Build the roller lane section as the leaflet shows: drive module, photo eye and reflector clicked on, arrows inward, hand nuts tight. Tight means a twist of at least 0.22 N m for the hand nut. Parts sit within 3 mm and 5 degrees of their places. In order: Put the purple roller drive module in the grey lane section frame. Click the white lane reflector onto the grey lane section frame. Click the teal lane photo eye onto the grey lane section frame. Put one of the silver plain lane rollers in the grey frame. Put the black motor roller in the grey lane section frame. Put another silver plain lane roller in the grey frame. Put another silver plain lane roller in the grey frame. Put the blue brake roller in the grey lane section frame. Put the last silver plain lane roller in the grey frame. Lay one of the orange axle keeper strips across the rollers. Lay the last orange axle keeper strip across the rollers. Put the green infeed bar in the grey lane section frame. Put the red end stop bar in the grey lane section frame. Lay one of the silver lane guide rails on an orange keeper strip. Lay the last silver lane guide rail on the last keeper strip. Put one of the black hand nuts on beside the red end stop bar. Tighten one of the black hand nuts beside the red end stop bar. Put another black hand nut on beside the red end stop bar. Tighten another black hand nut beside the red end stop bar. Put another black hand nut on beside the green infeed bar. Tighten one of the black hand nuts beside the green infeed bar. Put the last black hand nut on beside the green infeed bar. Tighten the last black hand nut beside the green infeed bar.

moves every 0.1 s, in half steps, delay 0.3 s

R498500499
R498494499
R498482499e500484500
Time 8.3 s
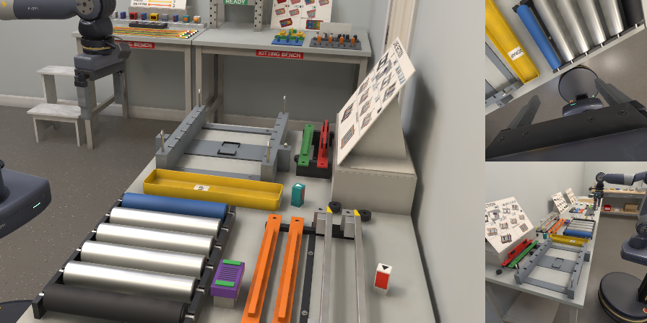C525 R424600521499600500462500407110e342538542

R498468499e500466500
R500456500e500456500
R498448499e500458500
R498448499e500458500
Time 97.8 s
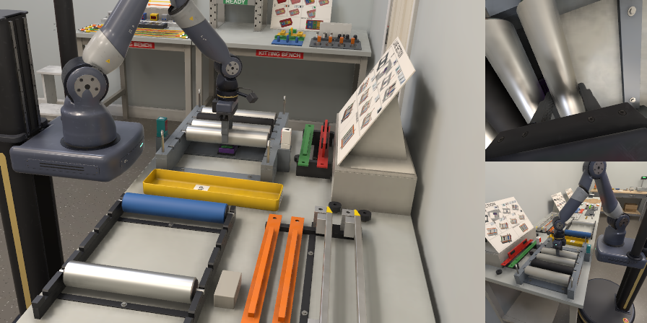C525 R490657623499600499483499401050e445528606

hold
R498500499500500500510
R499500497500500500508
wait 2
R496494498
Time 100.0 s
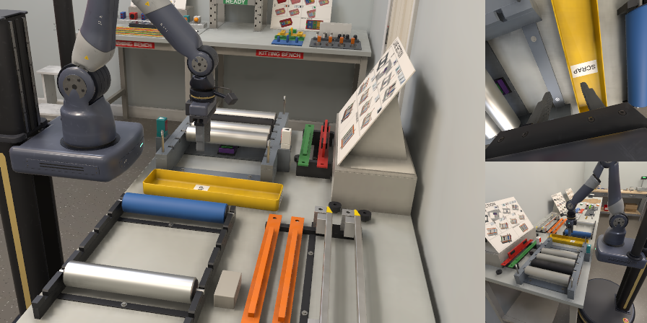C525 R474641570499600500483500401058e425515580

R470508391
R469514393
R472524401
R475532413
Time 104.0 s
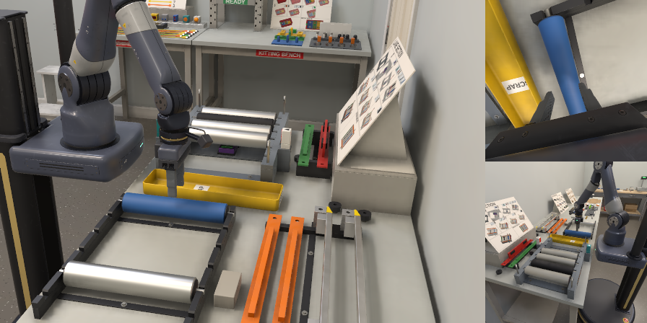C525 R462649527500600500483500401051e428521556

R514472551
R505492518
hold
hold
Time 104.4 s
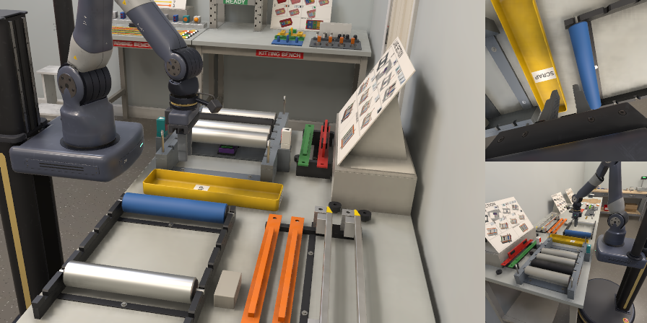C525 R467635542499600500484500401024e419514570

R492498483500500500540
R488502464500500500540
R482520445500500500540
R480542435500500500540
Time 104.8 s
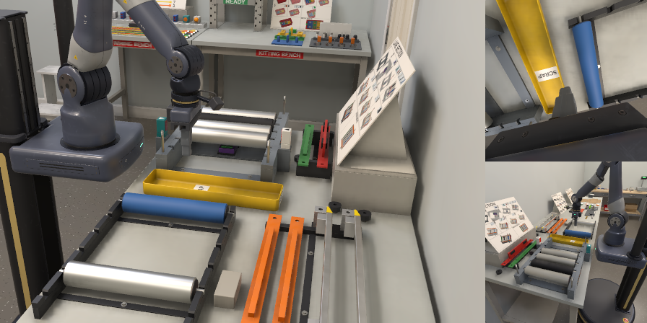C525 R467635542499600500484500401000e418514572

R482556439498500499540
R484560450498500499533
R488556468
R493544486
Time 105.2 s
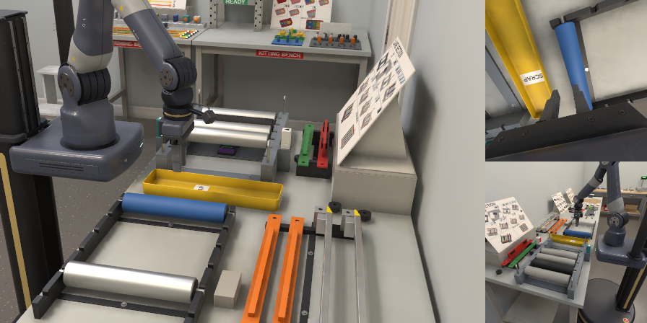C525 R464639532499600501484500401027e421516565

R497524496
R498508499
hold
hold
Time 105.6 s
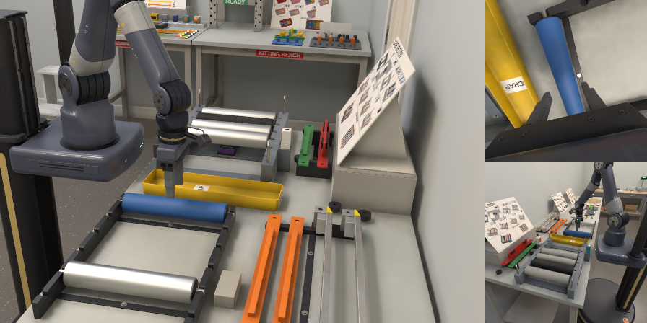C525 R461651525499600500484500401060e427521556

R500514500
R499530502502500501500
R499542502
R500546500
R500542500
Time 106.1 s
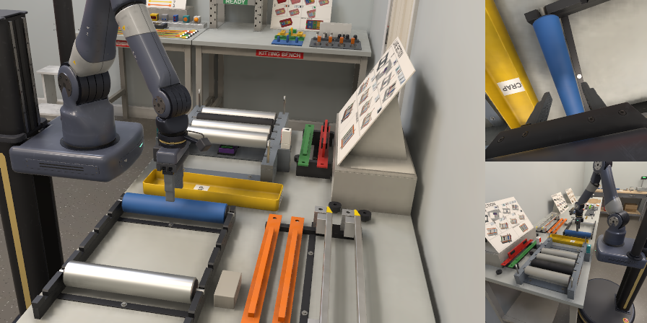C525 R461654524499600500484500401060e429522554

R500534500
R500518500
hold
hold
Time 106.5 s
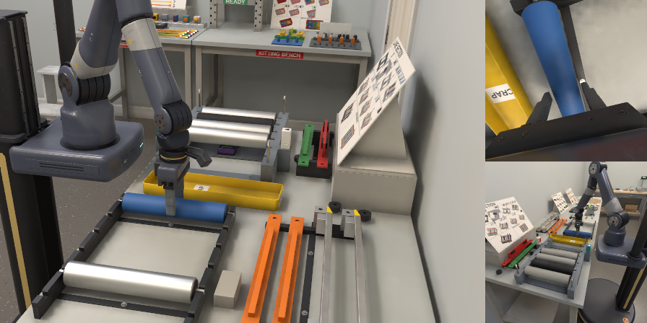C525 R461664525499600501483501401060e435528549

R497500501500500500460
R497500501500500500460
R498500499500500500460
R500498500500500500460
R500494500500500500490
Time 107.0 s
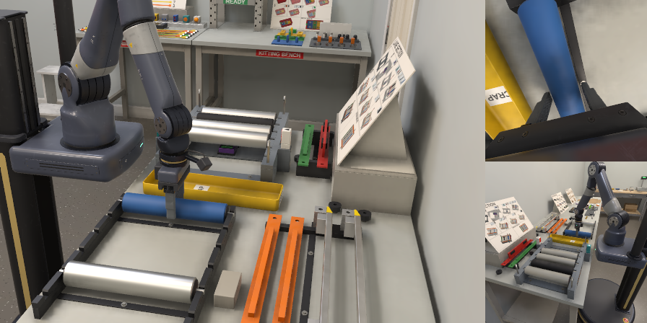C525 R461665524499600501483501401060e436529547

R500472500500500500490
R500444504498500499490
R502418514
R507398528500500500500
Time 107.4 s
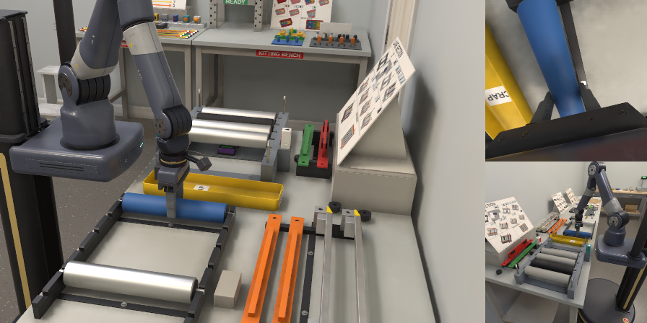C525 R461665525499600501483501401050e436529547

R514396546
R520408565
R526428581
R532440592
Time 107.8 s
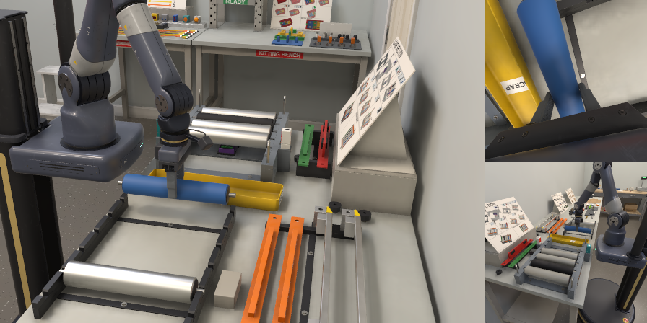C525 R462650527499600500483500401050e427521557

R531456599
R533466604
R534472607
R534476607501500498500
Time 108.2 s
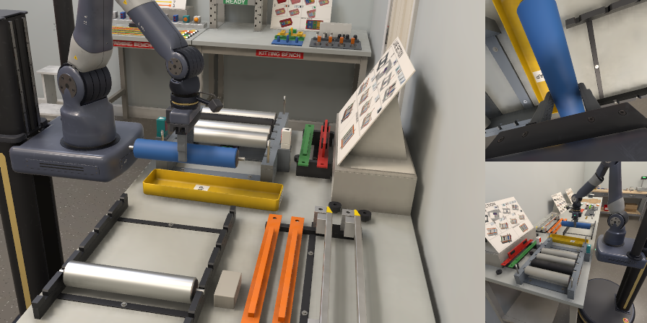C525 R468634544499600500483500401050e418514572

R533478608
R532480606
R536486607
R534496607
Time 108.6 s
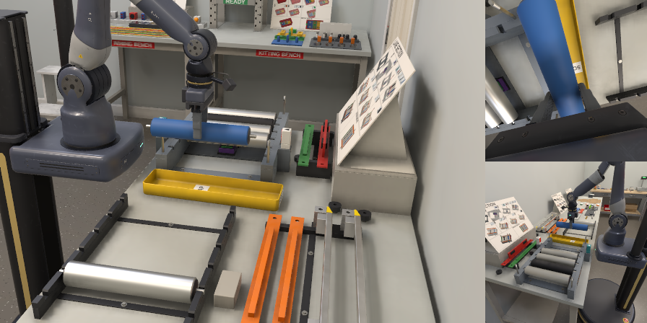C525 R475629566499600499483499401050e415512580

R533514604
R530532596
R526556576
R517570552
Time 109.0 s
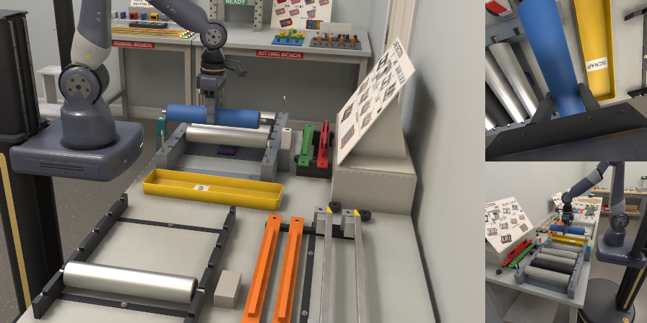C525 R482627589499600499483499401050e418513586

R509566528500500500500
R503550512
R499526502
hold
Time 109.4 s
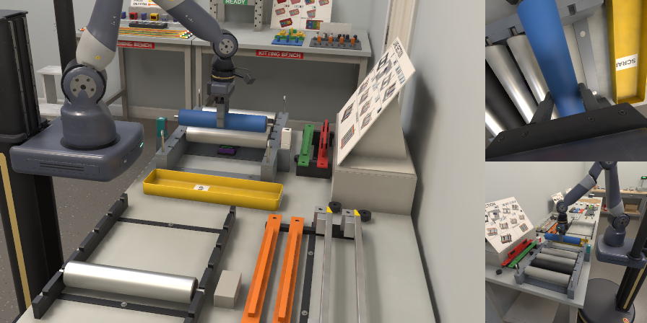C525 R487639605499600499483499401050e431518593

R498494499
hold
R498496499
R496508500
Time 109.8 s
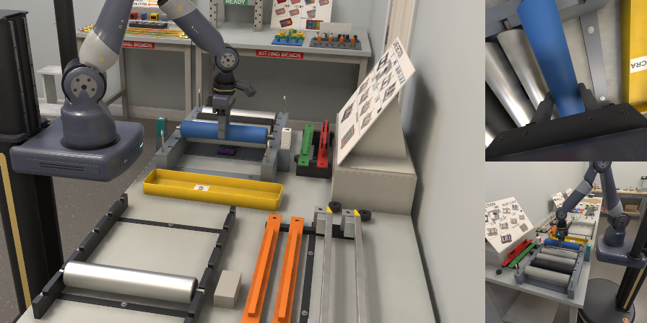C525 R488647607499600499483499401050e437521595

R492520498502500501500
R494526499
R496528498
R498528499
R498522499
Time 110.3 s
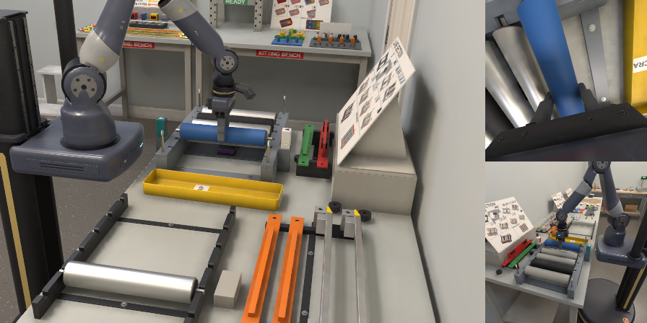C525 R487650607499600499483499401050e439522596

R498508499
R498500499
hold
R498494499
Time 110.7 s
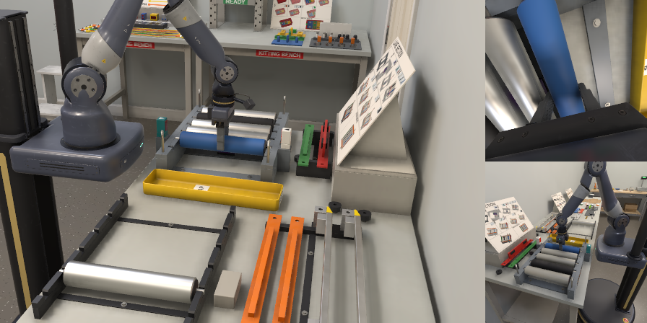C525 R487657607498600500484499401050e445526597

hold
hold
R498498499499502502510
R498498499500502500508
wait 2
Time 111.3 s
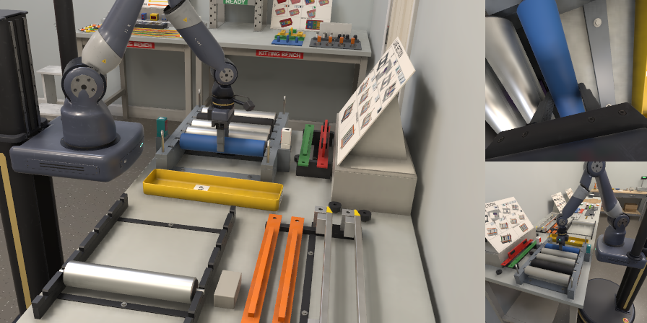C525 R487657607499600499484499401050e445526597

R497488496
R498464495
R493442481
R488430459
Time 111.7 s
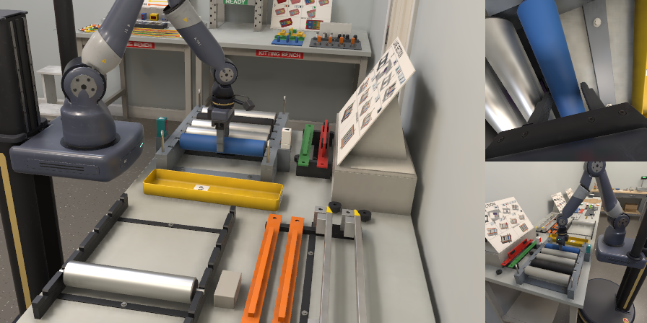C525 R487657607499600499483499402058e445526597

R481438432
R476464409
R475486398
R473496392
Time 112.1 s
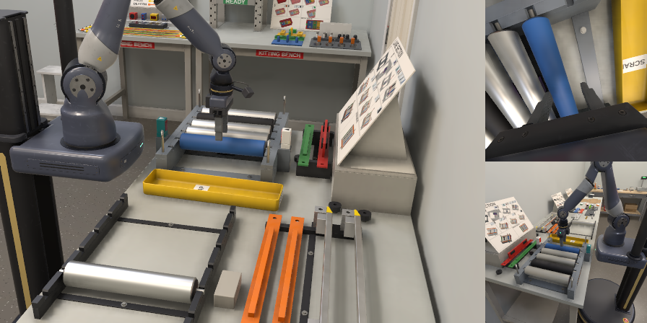C525 R486645601499600500483500402058e436520593

R473500392
R473500392
R471500392
R473500392
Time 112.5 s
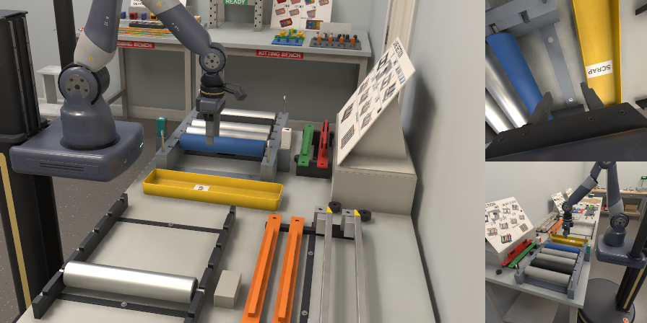C525 R480641580499600501483500402058e429516584

R474500391
R474500391
R472500390
R473500392
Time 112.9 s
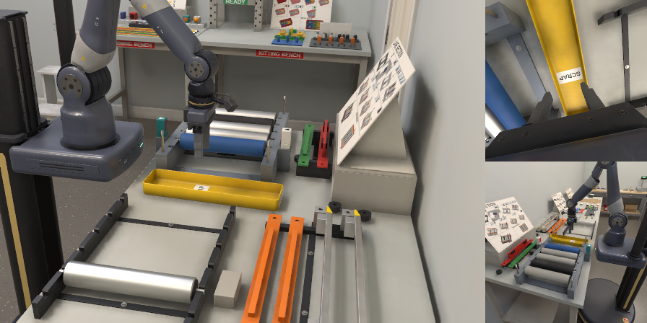C525 R475641560499600501483501402058e426516575

R472500394497498501500
R472502394
R475502393
R475500393
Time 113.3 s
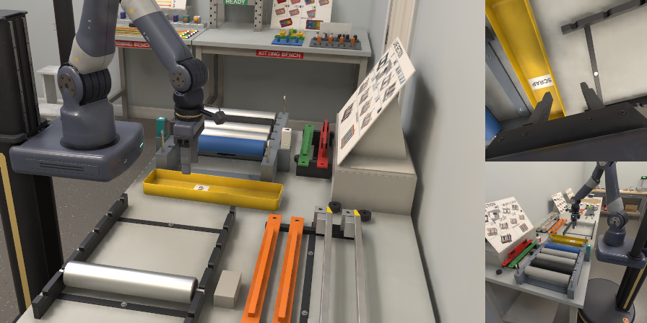C525 R469641534499600501483501401058e425517566

R473500392
R473500392
R473500392
R472500394
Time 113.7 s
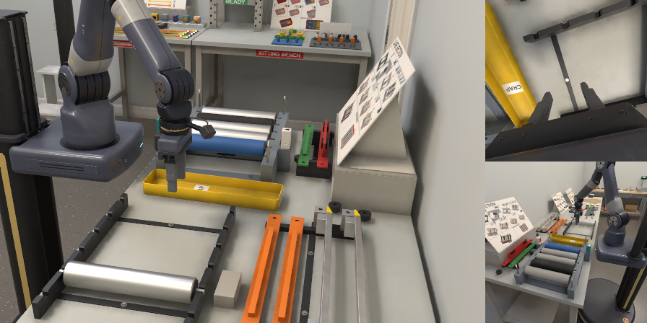C525 R463641511499600501484501401058e424520555

R473502397
R474502395
R474506395
R473510397498500499500
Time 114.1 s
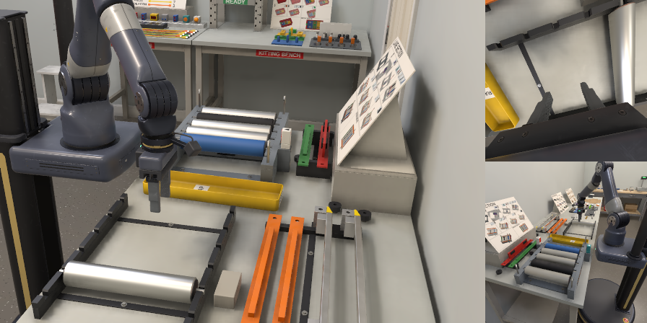C525 R458642488499600501484501401058e423526543

R474518400
R475528407
R480536429
R488540459
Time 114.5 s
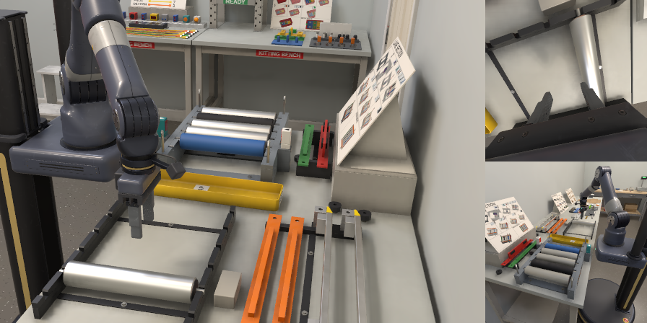C525 R452643465500600501484501401058e422534529

R495532482
R498514495
hold
hold
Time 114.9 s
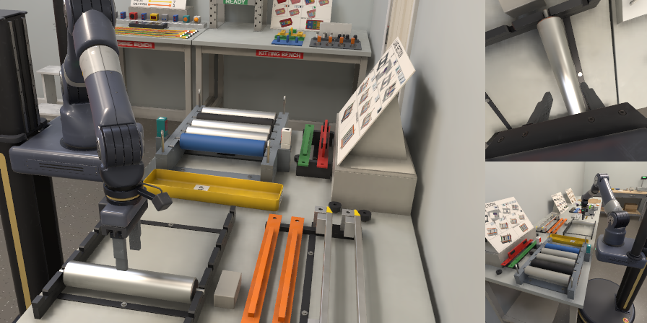C525 R449652452500600501484501401058e422546518

hold
hold
hold
R501498503
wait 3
R499514502500500500503
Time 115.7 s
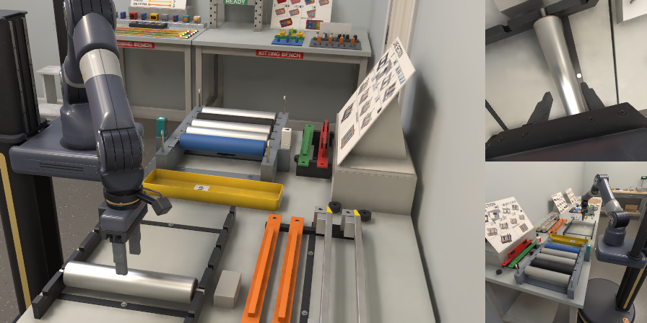C525 R449652452500600500484500401058e422547517

R501530503
R501542503
R499546502
R499542502
R500532500
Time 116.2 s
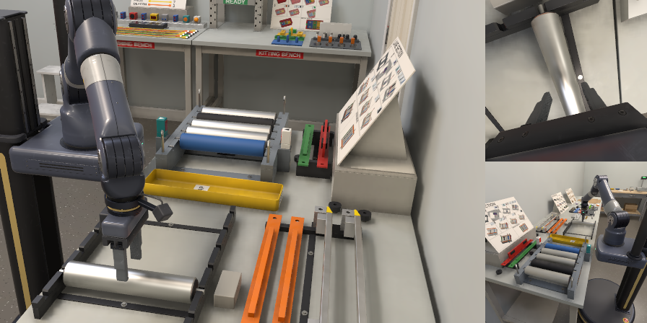C525 R449657452499600500484500401061e423548516

R500518500
hold
hold
hold
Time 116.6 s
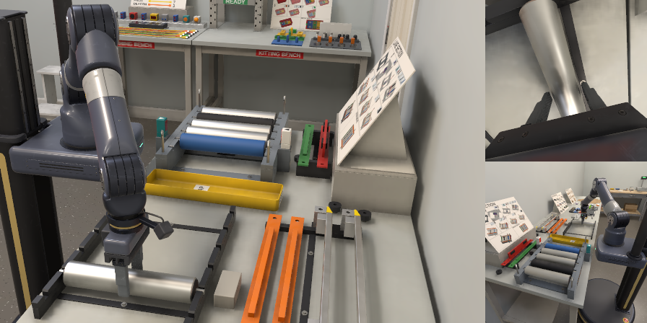C525 R449665452499600500484500401061e424553513

R499498502498500499460
R499498502500500500460
R499498502500500500460
R499498502500500500460
R499498502500500500490
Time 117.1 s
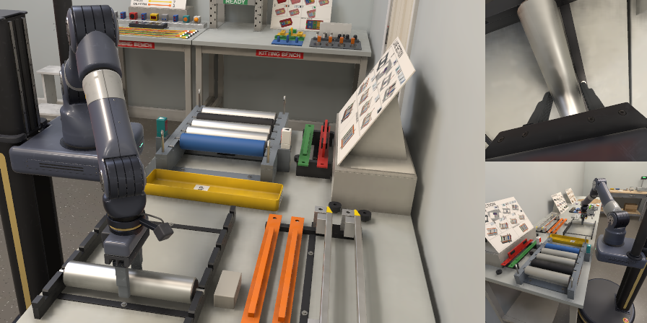C525 R449666452500600500484500401052e424554513

R499498502500500500490
R500484504500500500490
R501462507
R508438526
R513430557
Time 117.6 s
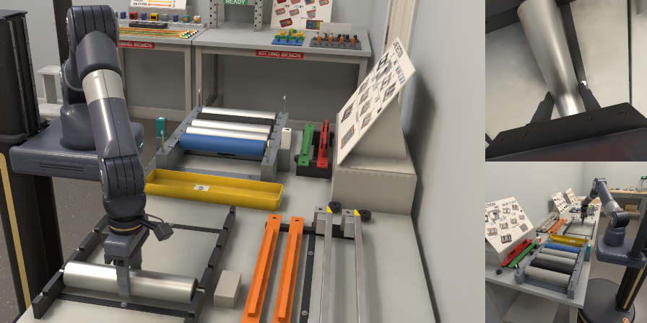C525 R449666452500600500483500401050e424554513

R520432580
R522444594
R526458600500500500500
R526466605
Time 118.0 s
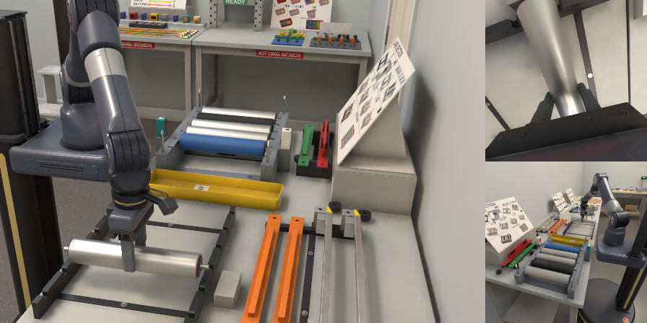C525 R450656458500600500484500401050e424545519

R526468605
R526470605
R528472606
R526474605
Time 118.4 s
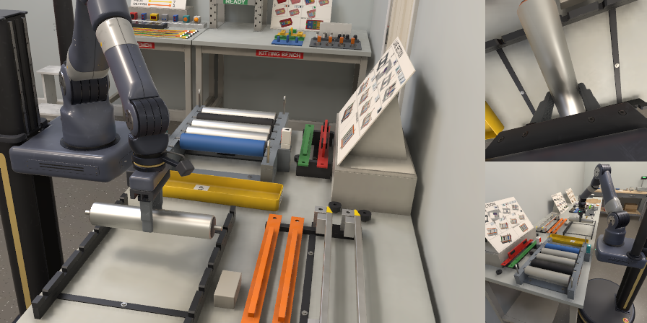C525 R456646482499600500483499401050e424532534

R526474605
R527472608
R528472606
R526474605
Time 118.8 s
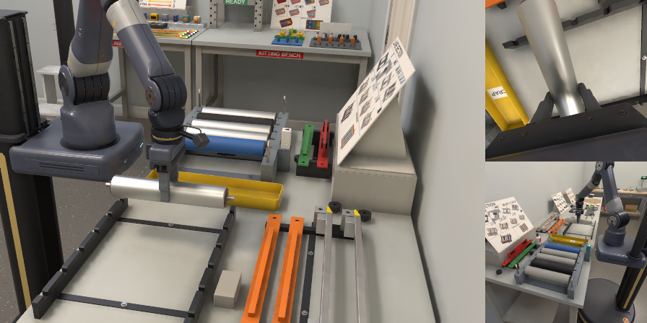C525 R462642501499600499483499401050e424523549

R528474606
R528472606
R527472603
R526474605
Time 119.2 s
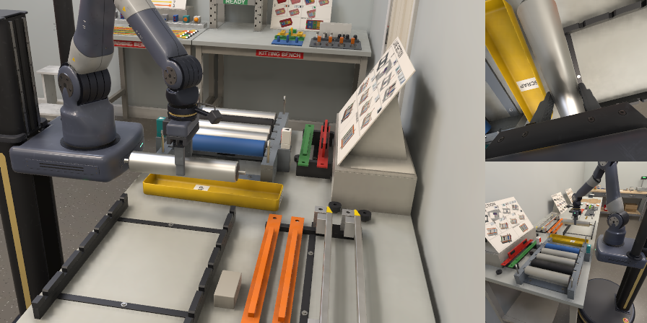C525 R468636527499600499483499401050e422517562

R528474606
R528474606
R528478606
R527484608
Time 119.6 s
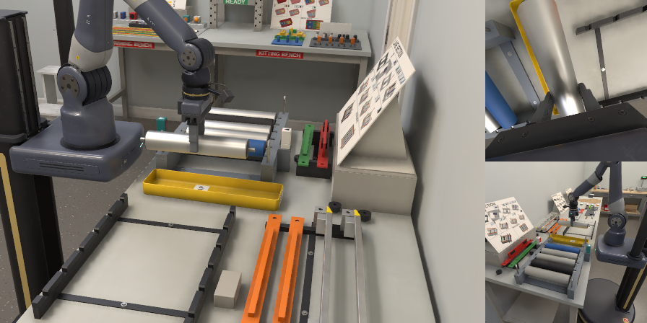C525 R474631550499600499483499401050e419514574

R528498606
R529516604
R525540589
R518562566
